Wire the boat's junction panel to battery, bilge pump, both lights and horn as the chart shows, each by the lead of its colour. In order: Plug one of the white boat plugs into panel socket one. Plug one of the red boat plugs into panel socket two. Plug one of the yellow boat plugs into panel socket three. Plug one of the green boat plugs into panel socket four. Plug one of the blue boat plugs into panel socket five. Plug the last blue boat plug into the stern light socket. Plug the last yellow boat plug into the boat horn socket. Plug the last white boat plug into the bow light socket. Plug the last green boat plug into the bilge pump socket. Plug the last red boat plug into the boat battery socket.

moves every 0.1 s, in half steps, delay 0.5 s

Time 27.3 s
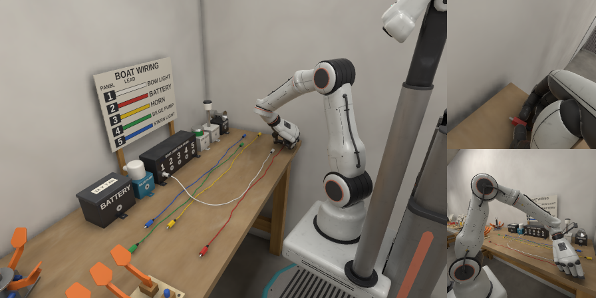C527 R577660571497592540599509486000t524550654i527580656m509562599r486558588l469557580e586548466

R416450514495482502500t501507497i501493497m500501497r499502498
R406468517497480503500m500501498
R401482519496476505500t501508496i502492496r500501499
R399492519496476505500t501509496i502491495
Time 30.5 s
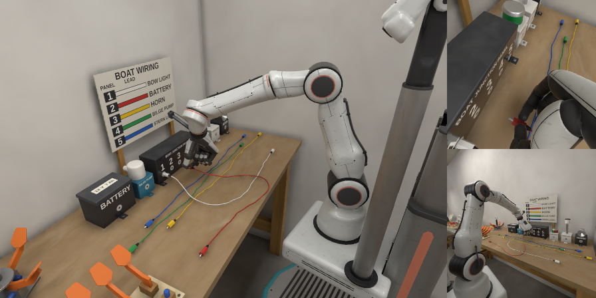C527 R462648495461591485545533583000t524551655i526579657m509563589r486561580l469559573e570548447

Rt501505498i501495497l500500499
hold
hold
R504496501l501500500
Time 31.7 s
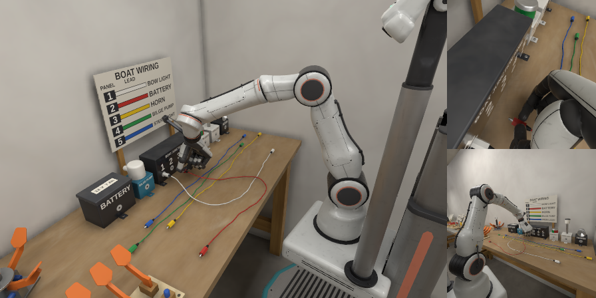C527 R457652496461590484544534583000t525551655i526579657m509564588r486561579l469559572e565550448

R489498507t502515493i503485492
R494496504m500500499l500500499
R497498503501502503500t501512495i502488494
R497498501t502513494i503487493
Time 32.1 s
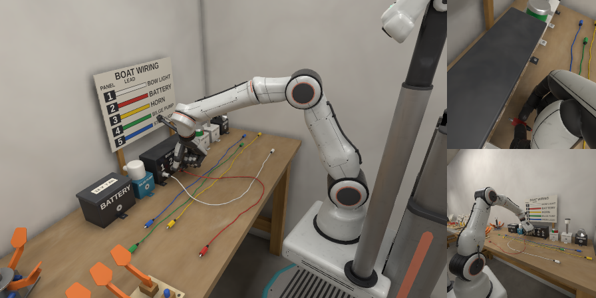C527 R451652499463591481542534584000t524551655i526579657m509564590r486561580l469559573e560552450

R499498502500502500500t502515493i503485491
R499496502500502500500t503518491i504483489l501500500
R497496501t503520490i504481488
R497498501500502500500t504522488i505479486
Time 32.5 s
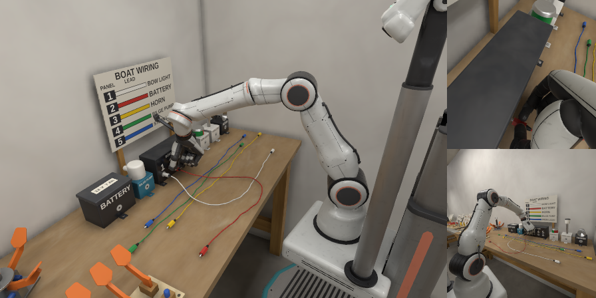C527 R448652501463591481542534584000t524551655i526578657m509564589r485561580l469559572e557554452

R497496503500504500500t504524487i505477484
R494496504499504502500
R490496505499504502500
R489496507502504501500
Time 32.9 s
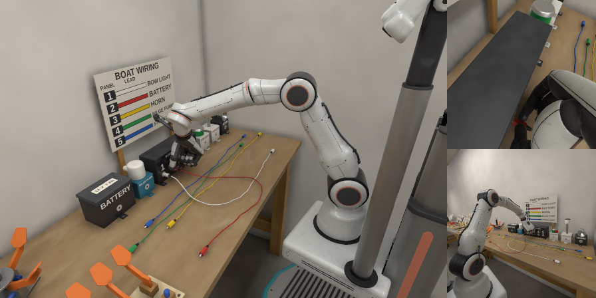C527 R448652501462591482543534583000t524551655i526579657m509564589r485561579l468559572e557554452

R486496508
R486496510
R488496509
hold
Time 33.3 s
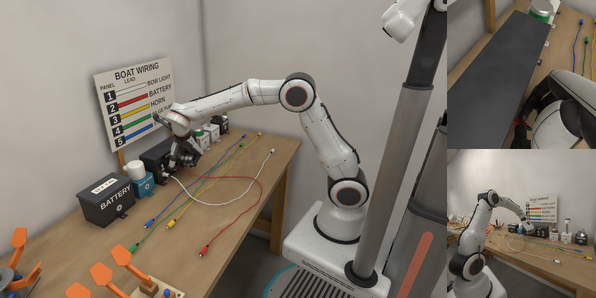C527 R447652501461591483545535582000t524552655i526579657m509564589r485561579l468559572e556555452

hold
R499496504499494502500
R506496502499488502500
R506496500500490500500
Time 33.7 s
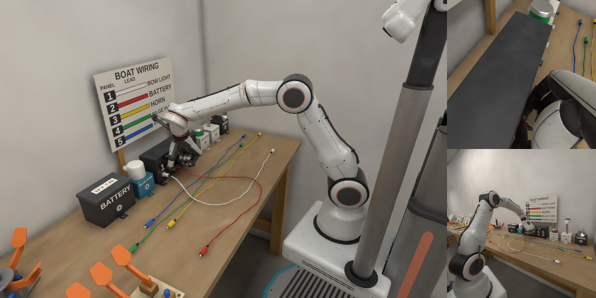C527 R446652502462591484547534582000t522552655i526579657m509564589r485561579l468559572e554556452

R504496499t504519490i503482489
R502496501t501507497i501494497
R499496502t499499500i499500500l500500501
Rt499498500i499501500l500500501
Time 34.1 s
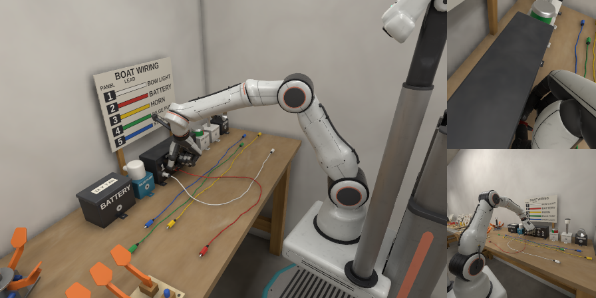C527 R446652502461591483544535583000t522552655i526579657m509564589r485561579l468559572e555556452

Rt500498500i500502500l501500500
Rt500497500i500503500l501500499
Rt501495500i500507500m500499503r500499502l501499501
Rt502494500i499508499m500499508r500500505l500500504
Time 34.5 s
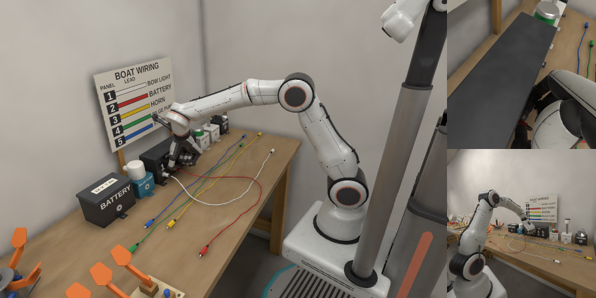C527 R446652502462591481542534584000t523552655i527579657m509564589r485561579l468559572e556555452

Rt502497500i499505499m500499508r500498505l501498505
Rm500500509r501495506l502497508
R509490499t500498500i499503500m500500508r501497506l501499505
R522476497t500496500i499504500m500499507r500498505l500501504
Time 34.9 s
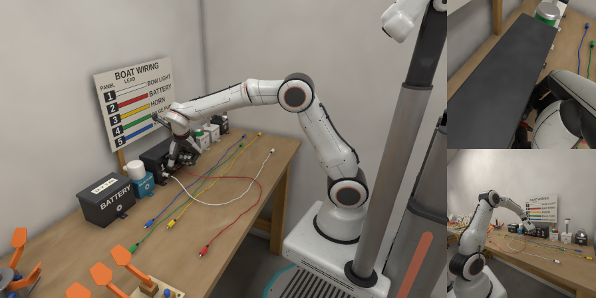C527 R445652502462591482541534584003t522549655i526582658m509564589r485561579l468559572e555555452

R535458492502496501500m500500503l500500502
R544440484502488501500m500500502r500500503l500500502
R545438470503478503500l501499502
R536452454505470504500r500501502
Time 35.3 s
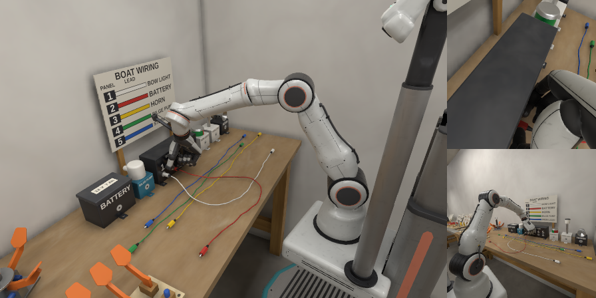C527 R446652502462591482541534584010t524544655i525588657m509563598r486558586l469557578e555555452

R522472440507466505500r500501502l501499501
R513484436507466505500
R510488438507466505500
R509492440505464504500
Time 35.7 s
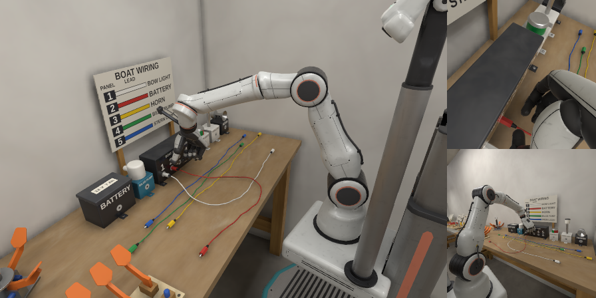C527 R452644500462591481538534586015t524541655i524592657m509562605r486556591l469557583e564551450

R507496441505464504500
R504498442507466505500
R504500442504466506500
R504502442504464506500
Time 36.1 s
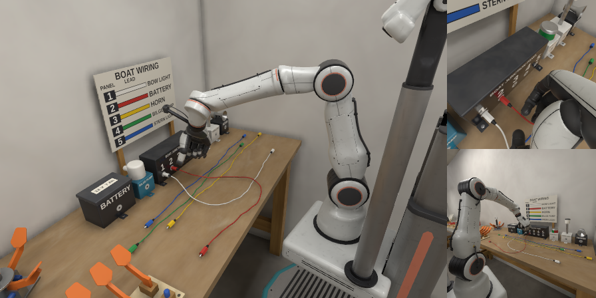C527 R457637486464590476511530595016t524540655i524593657m509562605r486557594l470556584e577545444

R504502444506464507500
R504506444507466505500
R504510444505466504500
R504512444504464506500
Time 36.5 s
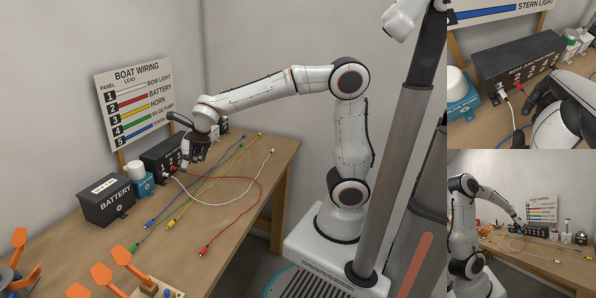C527 R458636473469591472485525596016t524540655i524593657m509562605r486557594l470556584e585543441

R504516442504464506500
R505520440504466506500
R504524437504466506500
R503530433504464506500
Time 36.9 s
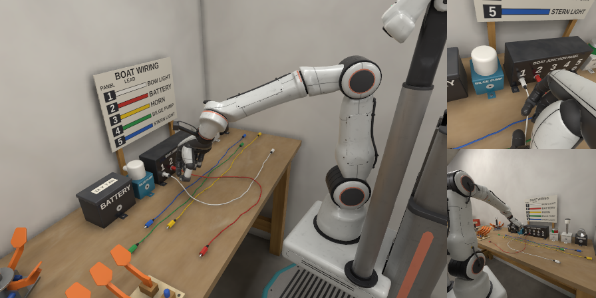C527 R459638460474591469459519589016t524540655i524593657m509562605r486557594l470556584e591542439

R503534439504470506500
R503532450501480504500
R503520467499490502500
R503508486
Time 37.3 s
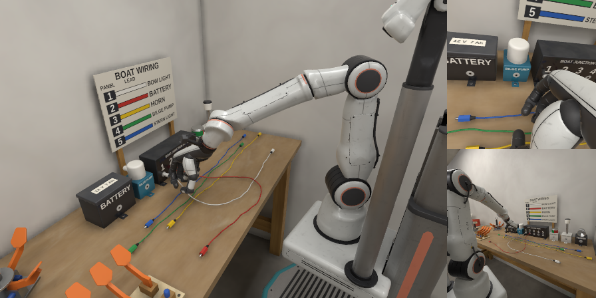C527 R460641448479592467439514578016t524540655i524593657m509562605r486557594l470556584e594542438

hold
hold
hold
hold
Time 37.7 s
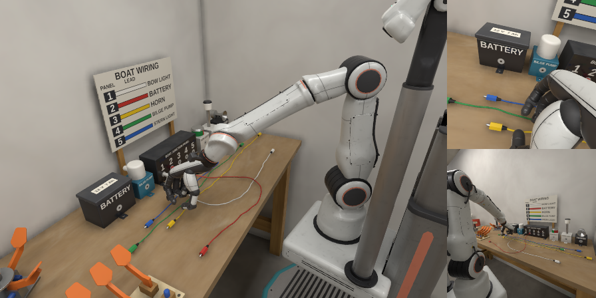C527 R461649434483593466422509562016t524540655i524593657m509562605r486557594l470556584e593542438

R491500490
R480502478499500502500
R474508467
R474514467497500501500
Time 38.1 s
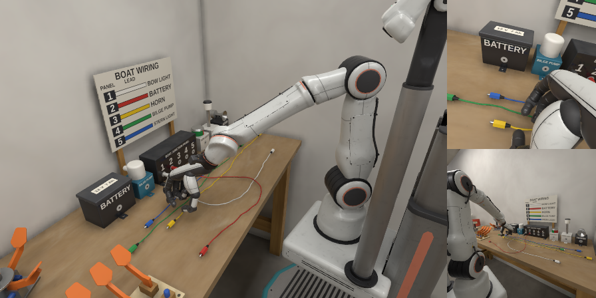C527 R461650433484592466422509562016t524540655i524593657m509562605r486557594l470556584e593542438

R483528477
R495540492499500502500t500503500i500497500
R502538501t500505500i500495500
R504526501i500495500
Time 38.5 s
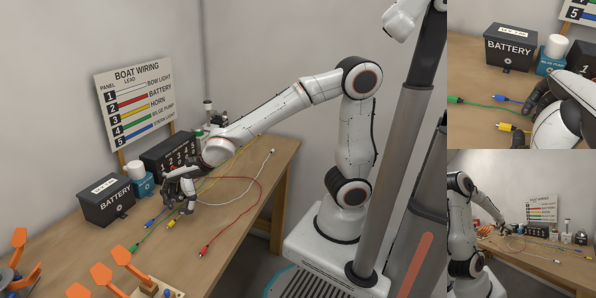C527 R458650430483592466422509562016t524540655i524593657m509562605r486557594l470556584e591542437

R502512501i501495500
Rt500502500i501494500
Rt500502500
Rt500503500i500494500
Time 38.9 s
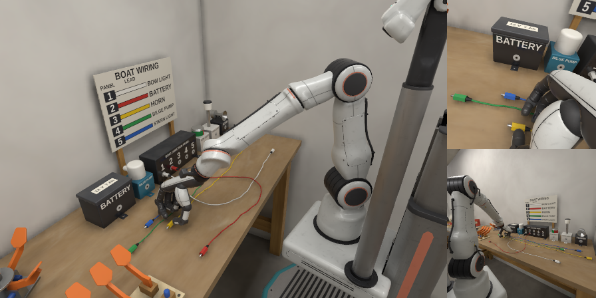C527 R454656426483592465422509561015t524541655i524592657m509562605r486557594l470556584e584543437

Rt500504500i500494500
Rt500504500i500494500
Rt500500499i500499499
Rt501505498i501495497m500500499r500500499l500500499
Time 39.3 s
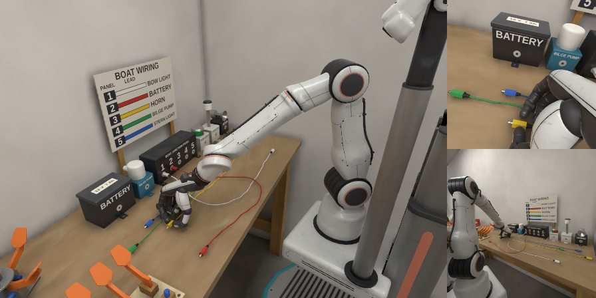C527 R454660426482592465422509562006t524546655i526584657m509562605r486557594l470556584e582544437

Rt501506497i501493496m500500496r500500496l500500497
Rt501505498i501495498m500499495l501500496
Ri501495498m500500495r500500496l501501496
R501496503t500506498i501495498m500500496r500501496
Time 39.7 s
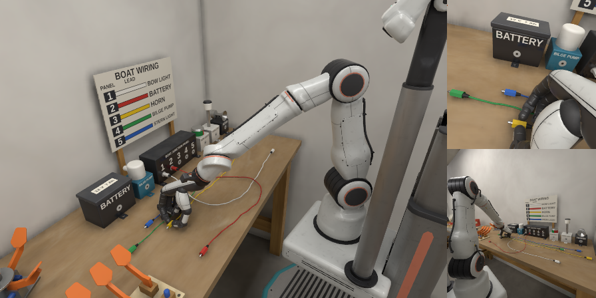C527 R454660426482592465422509562001t524549656i526580658m509562605r486557594l470556584e582544437

R502486505t500506497i501494497m500500496l500501497
R504472508500502500500t501507496i501494497m500501496r499501497
R506452517498510499500t501508497i501493497r499501497l500501497
R510438531495520496500t500507497i501494497m500500496r500501496l500501497
